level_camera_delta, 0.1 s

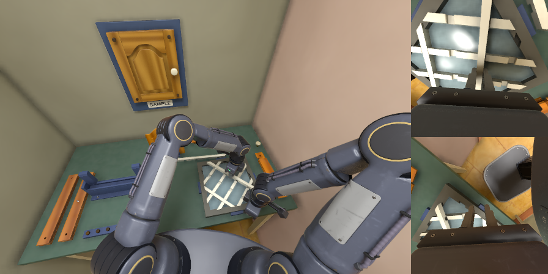R 191 687 211, 0 100 0, -57 0 -82, 23. L 138 727 395, -5 100 -9, 57 10 82, 13. Base. Camera 769, 0 74 68, 100 0 0

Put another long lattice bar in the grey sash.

R500500500 L500510500500500500487 B500500500
